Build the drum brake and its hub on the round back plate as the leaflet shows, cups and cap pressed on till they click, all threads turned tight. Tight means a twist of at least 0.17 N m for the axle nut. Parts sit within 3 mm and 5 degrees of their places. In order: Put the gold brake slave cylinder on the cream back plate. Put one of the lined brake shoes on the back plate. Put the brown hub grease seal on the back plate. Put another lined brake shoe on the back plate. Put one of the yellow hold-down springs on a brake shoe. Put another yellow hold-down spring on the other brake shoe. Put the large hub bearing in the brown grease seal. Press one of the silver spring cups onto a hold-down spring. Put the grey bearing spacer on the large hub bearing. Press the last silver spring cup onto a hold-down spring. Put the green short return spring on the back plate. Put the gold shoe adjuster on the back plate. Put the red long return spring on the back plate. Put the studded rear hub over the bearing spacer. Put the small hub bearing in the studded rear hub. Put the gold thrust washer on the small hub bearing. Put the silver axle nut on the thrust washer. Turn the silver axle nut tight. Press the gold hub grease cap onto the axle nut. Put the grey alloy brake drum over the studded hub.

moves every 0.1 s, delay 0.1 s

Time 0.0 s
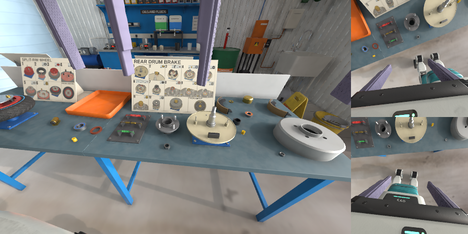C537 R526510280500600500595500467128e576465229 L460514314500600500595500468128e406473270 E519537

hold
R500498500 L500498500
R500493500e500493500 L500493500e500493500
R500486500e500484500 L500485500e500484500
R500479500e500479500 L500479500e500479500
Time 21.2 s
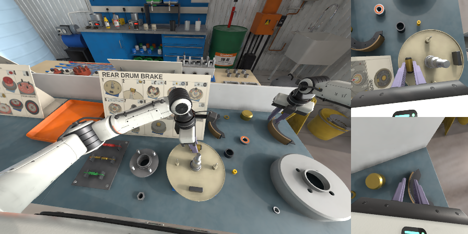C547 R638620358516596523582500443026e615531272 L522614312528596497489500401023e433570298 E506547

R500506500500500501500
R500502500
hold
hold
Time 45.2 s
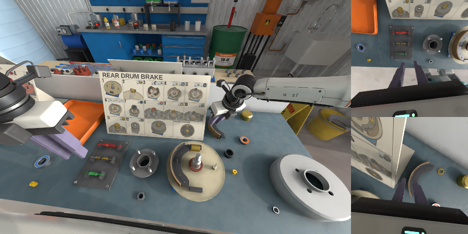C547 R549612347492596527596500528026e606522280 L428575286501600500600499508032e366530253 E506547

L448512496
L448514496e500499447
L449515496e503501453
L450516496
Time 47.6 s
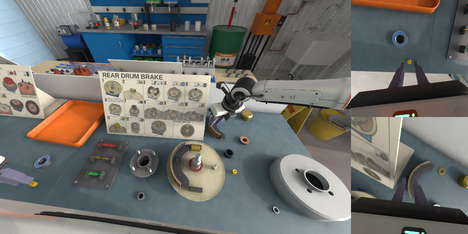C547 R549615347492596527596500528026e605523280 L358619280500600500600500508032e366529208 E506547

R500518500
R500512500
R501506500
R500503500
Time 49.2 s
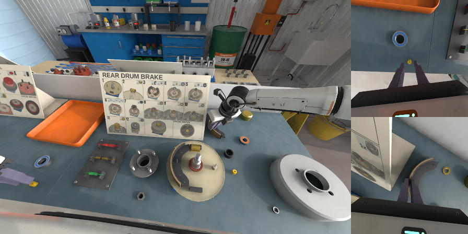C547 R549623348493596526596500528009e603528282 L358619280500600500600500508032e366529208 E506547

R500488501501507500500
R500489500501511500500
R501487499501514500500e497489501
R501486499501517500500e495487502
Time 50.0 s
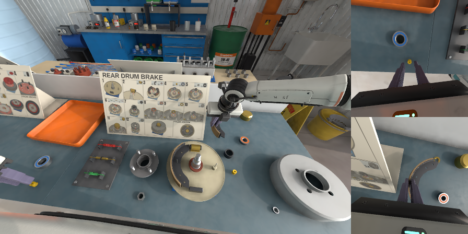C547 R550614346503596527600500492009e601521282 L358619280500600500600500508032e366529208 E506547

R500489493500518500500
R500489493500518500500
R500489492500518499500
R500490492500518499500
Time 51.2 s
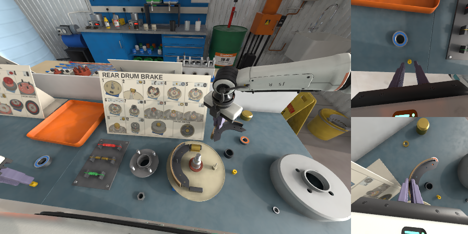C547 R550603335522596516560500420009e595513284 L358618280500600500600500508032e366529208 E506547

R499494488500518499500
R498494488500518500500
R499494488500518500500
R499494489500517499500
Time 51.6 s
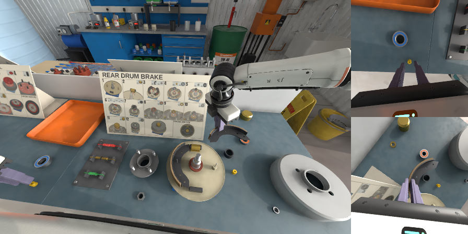C547 R550600329525596510535500406009e593512285 L358618280500600500600500508032e366529208 E506547

R499496493500510499500
hold
hold
R500499500499500500500
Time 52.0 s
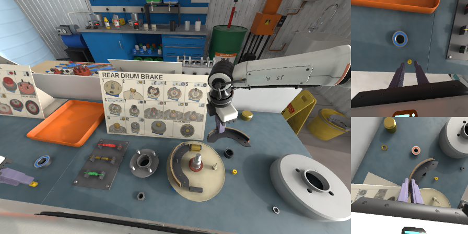C547 R549599326527596506520500402009e592511285 L358618280500600500600500508032e366529208 E506547

hold
hold
R499497494500508499500
R498495488500516499500
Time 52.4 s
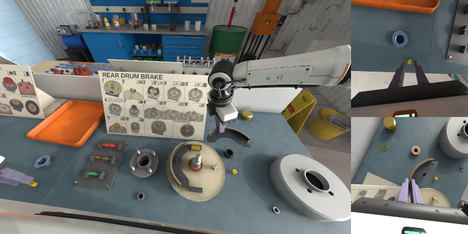C547 R549599326526596505520500402009e592511285 L358618280500600500600500508032e366529208 E506547

R498494487500518499500
R498495487500518499500
R498495487500518500500
R498495487499518500500
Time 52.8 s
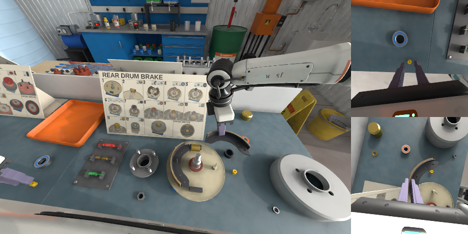C547 R549598321527596498494500400009e591510285 L358618280500600500600500508032e366529208 E506547

R499495488499518500500e499495499
R498496488500518499500
R497496487500518499500
R497496486499517500500
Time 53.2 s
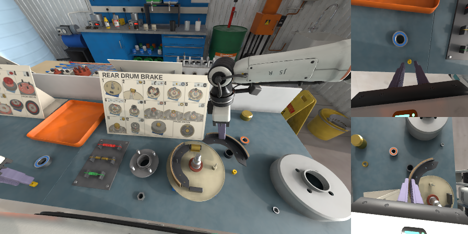C547 R548596316526596491466500406009e592509285 L358619280500600500600500508032e366529208 E506547

R498496487499517500500
R498496487500518500500
R497497487499519500500
R497497487499518500500
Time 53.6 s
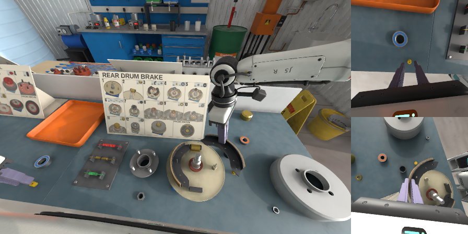C547 R547595310522596484442500419009e594508283 L358619280500600500600500508032e366529208 E506547

R497498487499518499500
R497498488500518499500
R497499488500518500500
R497500487499518500500e507497495
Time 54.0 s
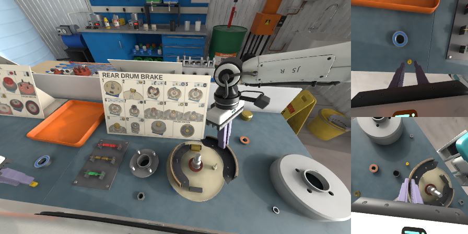C547 R546595305517596479421500439009e596508282 L358619280500600500600500508032e366529208 E506547

R497502488499518500500e506497495
R497504490499517500500e506499496
R498505493499515500500
R499506496499512500500
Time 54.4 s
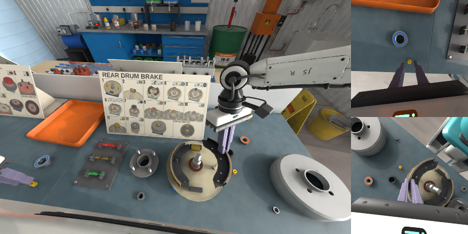C547 R544596300510596475407500462009e599507280 L358618280500600500600500508032e366529208 E506547

R499507498499508500500
R499506499499504500500
hold
R500500500500500501500
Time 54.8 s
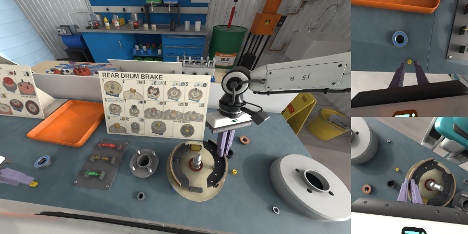C547 R544599298507596473403500475009e600509280 L358618280500600500600500508032e366529208 E506547

hold
R500499500
hold
hold
R500499499500502500500
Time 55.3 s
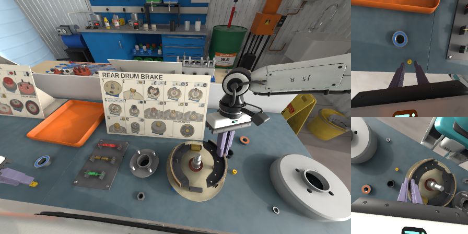C547 R544600298506596473403499475009e600509280 L358618280500600500600500508032e366529208 E506547

R500500497500506500500
R500501497499506500500
R500503499499503500500
R499504500
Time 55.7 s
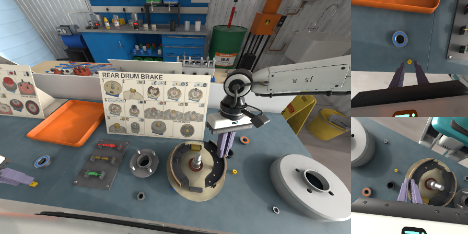C547 R544600298505596473402500481009e601509280 L358618280500600500600500508032e366529208 E506547

R499504500
R500503500
R500503500
R500504500
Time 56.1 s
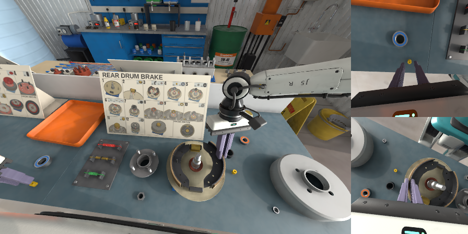C547 R544602298505596473402500482009e601510280 L358618280500600500600500508032e366529208 E506547

R500504500
R500504500
R500503500
R500503500
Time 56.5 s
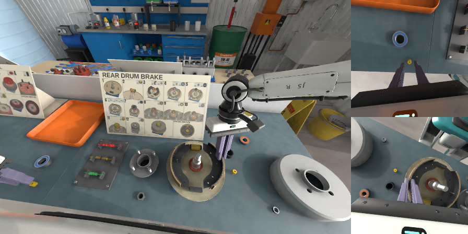C547 R544605298505596473402500482009e600511281 L358618280500600500600500508032e366529208 E506547

R500503500
R500503500500499500500
R499503500500498500500
R499503501500497500500
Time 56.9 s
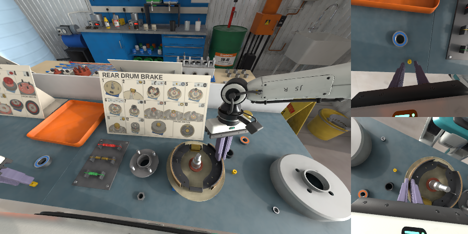C547 R544607298505596473402500482009e600512281 L358618280500600500600500508032e366529208 E506547

R499503500
R500502500
R500502500499501501500
R500502500
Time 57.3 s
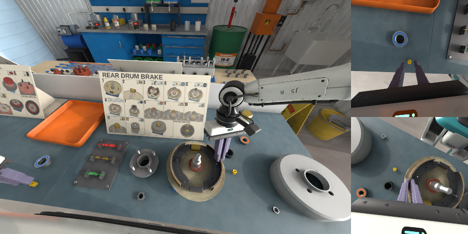C547 R544609298506596474402500479009e599513282 L358618280500600500600500508032e366529208 E506547

R500503500500501500500
R500503500
R500499500
hold
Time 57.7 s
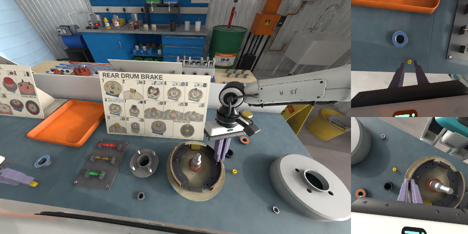C547 R544609298505596473402500480009e600514282 L358619280500600500600500508032e366529208 E506547

hold
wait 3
L500501500
L500505500
L500510500
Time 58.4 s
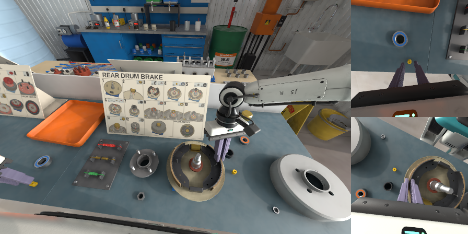C547 R544609298505596473402500480009e600514282 L358619280500600500600500508032e366529208 E506547

L500516500
L500519500
L500516500500501500500
L500511500
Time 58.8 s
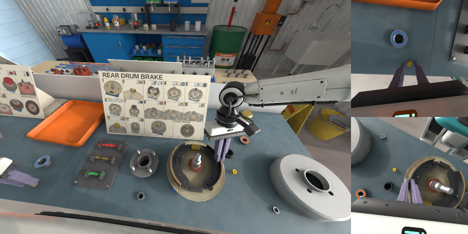C547 R544609298505596473402500480009e600514282 L358625280500600500600500508032e365529210 E506547

L500506500
L500502500
hold
R500500500500500500510 L500500500500500500468
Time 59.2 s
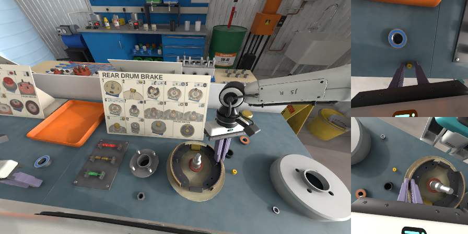C547 R544609298505596473402500480009e600513282 L358628280500600500600500507032e365529212 E506547

R500500500500500500506
hold
hold
hold
hold
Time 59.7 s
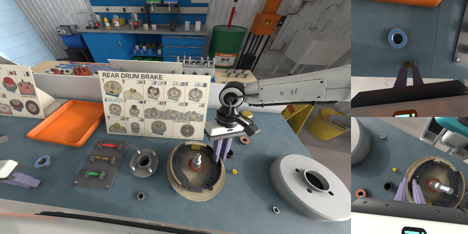C547 R544609298505596473402500480016e600514282 L358628280500600500600500507015e365529212 E506547

R500499500 L500499500
R500494500 L500493500
R500487500 L501486501500502500500
R501483500501496500500 L507478503500506500500
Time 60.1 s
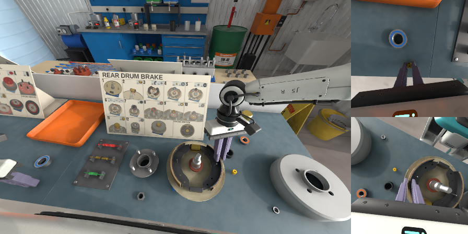C547 R544607298505596473402500480015e600513282 L358626280500600500600500507015e365529211 E506547

R501483500503491501517 L515472506500510500500
R505484500504487501500 L526470511499514500500e499503503
R508486499505484502500 L537472516499516500500
R512491497505483503500 L543476518500516500500
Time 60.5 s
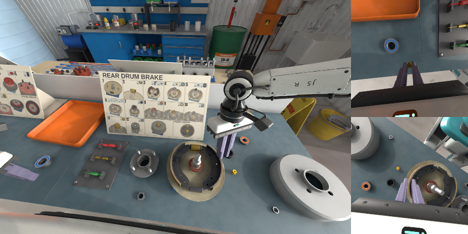C547 R545601298508597479406500466015e602509279 L367615284500600500599500489015e365529210 E506547

R515497495505482503500 L547481517500516500500
R515502495505482502500 L549484517500517499500
R515505496505482503500 L549487516500517499500
R515507496504483503500 L549489514500517499500e497507534
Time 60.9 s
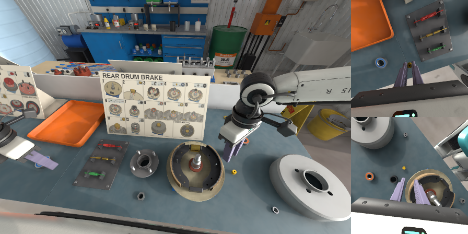C547 R551600296508599489419500441032e609508273 L387606291500600500593500464015e363530219 E506547

R514507495504483504500 L550490513500517500500
R513508495504482504500 L551491513500516500500
R513510495504482504500 L552492511500516499500
R511512496503483505500e517508481 L552493509499517499500
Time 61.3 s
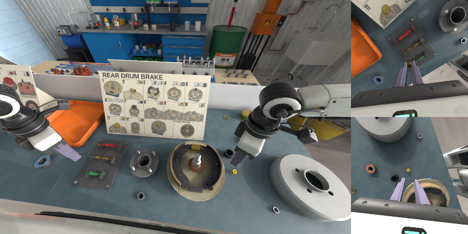C547 R557603294504600497438500421032e618511265 L410601297499600500582501442015e363531236 E506547

R510512496503483505500 L552493508500517499500
R509513497503482505500 L552493507500516499500
R507515497502482505500 L553493505500516500500
R505516498502482505500 L553493504500517500500e525499553
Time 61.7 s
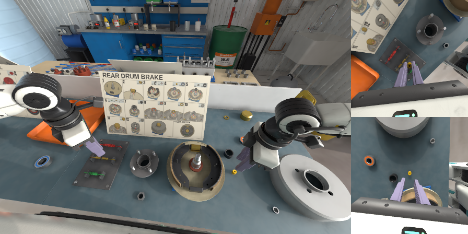C547 R562608292496600502461500408032e625516257 L433598300500600500564500423015e368533258 E506547

R504516498501483505500 L553494503500517499500
R502514498501485505500 L552494501500516499500
R500511499501488504500 L553494499500517499500
R500510499501493503500 L553494498500517499500
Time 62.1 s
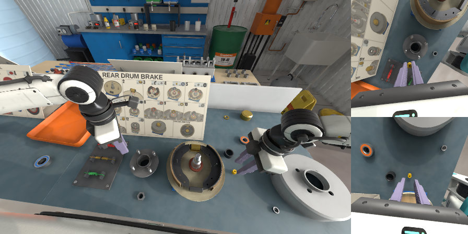C547 R563615291488599502485500401032e629521251 L456595301499600500543500409015e381532281 E506547

R500509500500497501500 L553494496500516499500e545495536
R500506500500499500500e500507501 L553495495500516499500e548494533
R499503500e501506500 L552497494500517499500
Re501504499 L552501492500517499500
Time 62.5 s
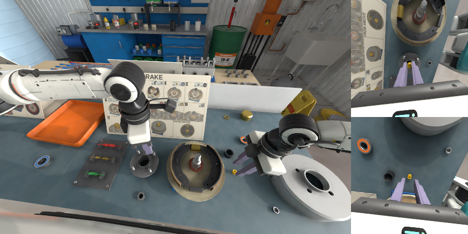C547 R563618291486599501490500401032e630524251 L480593299499600500518500402015e402531298 E506547

L551505491500516499500
L542511492500514499500
L530515494501511499500
L515516497501507499500
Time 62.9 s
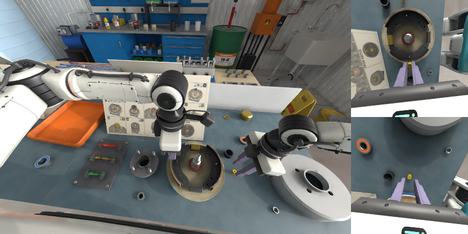C547 R563618291486599501490500401032e630525251 L499597296499600499495499400015e424532306 E506547

L505513499500504499500
L501508500
L500503500
hold
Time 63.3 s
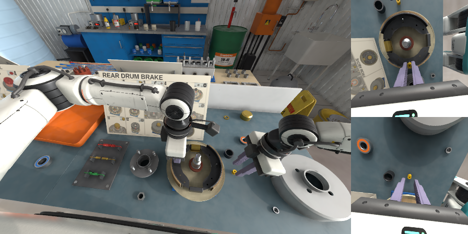C547 R563618291486599501490500401032e630525250 L502601295500600500490500401015e428535307 E506547

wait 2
L500501501
hold
L499503500
L499504500
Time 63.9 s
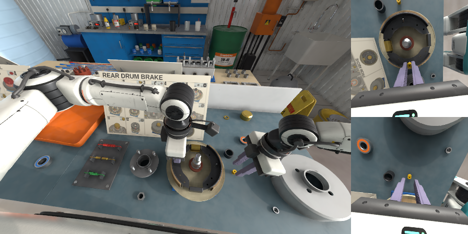C547 R563618291486599501490500401032e630525250 L502602295500600500490500401015e428535307 E506547

L500505500
L500505500
L500505500
L500505500
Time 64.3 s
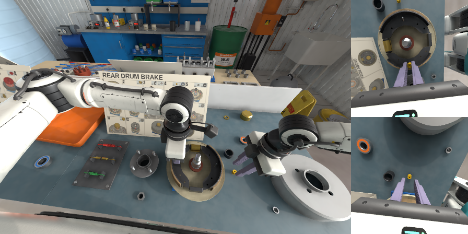C547 R563618291486599501490500401032e630525250 L502604295500600500490500401015e427536307 E506547

L500505500
L500505500
L500505500
L500505500
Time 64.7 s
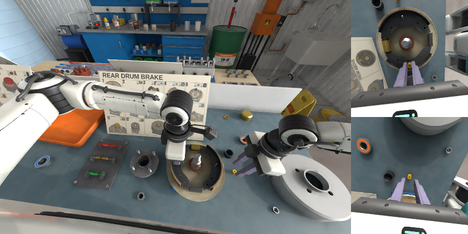C547 R563618291486599501490500401032e630525250 L502606295500600500490500401015e427538307 E506547

L500505500
L500505500
L500505500
L500505500
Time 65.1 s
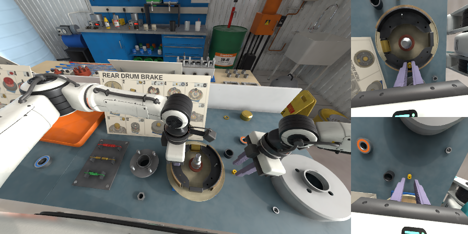C547 R563618291486599501490500401032e630525250 L502608295500600500490500401015e427539307 E506547

L500505500
L500505500
L500505500
L500500500
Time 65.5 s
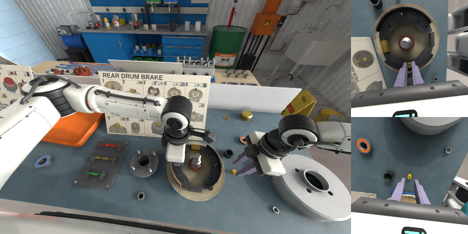C547 R563618291486599502490500401032e630525251 L502610296500600500490500401015e427540307 E506547

hold
hold
hold
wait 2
R501505500
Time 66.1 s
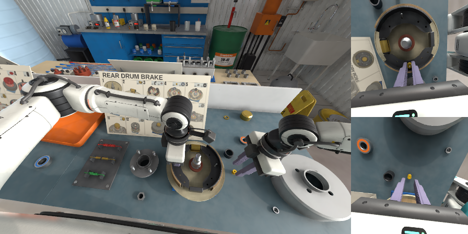C547 R563618291486599501490500401032e630525251 L502609295500600500490500401015e427540307 E506547

R501511500
R501516501
R500519501
R500517500
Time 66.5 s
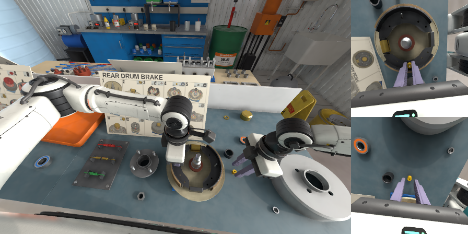C547 R563623292486599501490500401032e630527252 L502609295500600500490500401015e427540307 E506547

R500511500
R500505500
hold
hold
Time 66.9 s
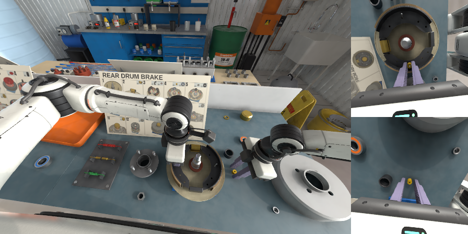C547 R563628292486599501490500401032e629529253 L502609295500600500490500401015e427540307 E506547

R500500500500500500468 L500500500500500500510
L500500500500500500507
hold
hold
hold
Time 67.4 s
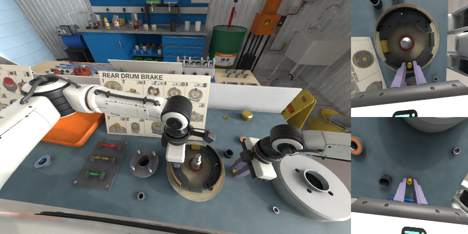C547 R563628291486599501490500401015e629529253 L502609295500600500490500401025e427540307 E506547

hold
R500499500 L500499500
R500494500 L500494500
R500488500 L499486500
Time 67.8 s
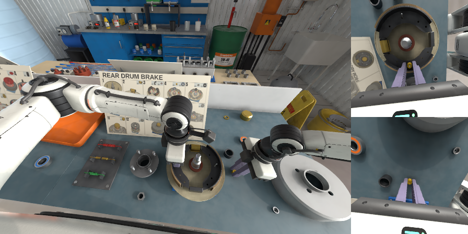C547 R563628291486599501490500401015e629529253 L502609295500600500490500401022e427540307 E506547

R499479500 L494478500500498500500
R497470500 L485473500500495500540
R491463500e498483500 L469477502500493500540
R485459500 L454485502500491501540
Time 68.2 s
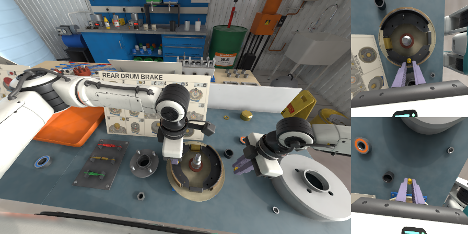C547 R562619292486599502490500401015e630526251 L499600295501600500494500400022e424535306 E506547

R477460500 L446493503500490501540
R471464499 L445498502499489501500
R466470499 L445501502499489500500
R463477500 L446503502500490500500e449499463
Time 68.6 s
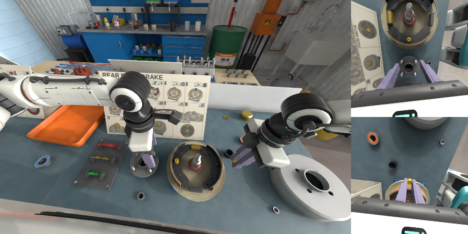C547 R553601291486599502490500401015e626518255 L477596297500600500509500400072e402533298 E506547

R468493500 L446504502500490501500e452496459
R476508500 L445504503500490501500
R487513500e491501512 L446504503500490501500
R496511500 L446504502499490501500
